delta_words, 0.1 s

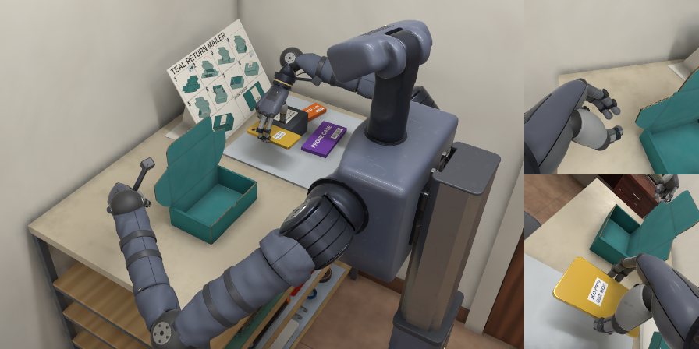R 38 1033 1458, -1 100 -1, -60 -1 -80, 69, tips 14 3 125, 23 87 125, 6 88 125, -10 41 56, -22 41 51. L -300 996 1104, 35 77 54, 84 0 -54, 16, tips 15 -31 124, 24 -62 125, 6 -63 125, -10 -41 66, -21 -39 60. Base. Camera 1980, 0 64 77, 100 0 0

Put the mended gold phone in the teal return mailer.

R left 9 up 17 near 16 cw 15 close 14t503522499i499486499m500495500r500501499l500500500 L down 1 tipaway 0 open 1t500500500i500500500m500500500r500500500l500500500 B500500500
